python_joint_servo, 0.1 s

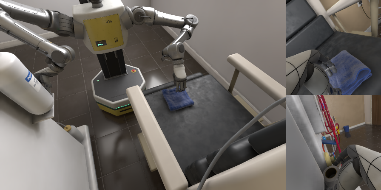R joints 132 64 -134 126 -103 97 29, 509 -384 801, 68 -36 -64, -47 -88 0, 39, tips 12 12 134, 16 89 135, 6 47 81, -11 43 71. L joints 17 76 -35 135 33 -61 59, 540 337 597, 9 -1 -100, -99 14 -9, 40, tips 14 -22 134, 25 -78 135, 6 -78 135, -11 -79 131. Torso joints 390. Camera 1044 -33 1299, -59 16 -79, 32 94 -5
right.servo_j([2.300, 1.111, -2.340, 2.204, -1.802, 1.690, 0.498])
right.gripper.move(0.039)
right.move_thumb(0.012, 0.012, 0.134)
right.move_index(0.016, 0.089, 0.135)
right.move_middle(0.006, 0.047, 0.081)
right.move_ring(-0.011, 0.043, 0.071)
left.servo_j([0.293, 1.327, -0.602, 2.357, 0.571, -1.058, 1.031])
left.gripper.move(0.040)
left.move_thumb(0.014, -0.022, 0.134)
left.move_index(0.025, -0.078, 0.135)
left.move_middle(0.006, -0.078, 0.135)
left.move_ring(-0.011, -0.079, 0.131)
torso.move(0.390)

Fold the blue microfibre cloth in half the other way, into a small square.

right.move_thumb(0.012, 0.013, 0.134)
right.move_middle(0.007, 0.047, 0.081)
left.servo_j([0.276, 1.325, -0.603, 2.352, 0.557, -1.045, 1.028])
left.gripper.move(0.039)
left.move_thumb(0.014, -0.022, 0.135)
left.move_middle(0.006, -0.079, 0.135)
left.move_ring(-0.011, -0.080, 0.131)
